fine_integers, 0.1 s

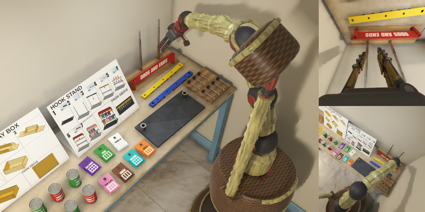R 790 -2 197, 47 11 -87, -22 98 0, 38. Base. Camera -422 840 1481, 52 -35 -78, -54 -84 1
79033,-176,19729,-2915,26200,769,3766,0,0,0

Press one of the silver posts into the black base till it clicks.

82075,-1371,20135,-2833,25791,808,3767,-18,7,0
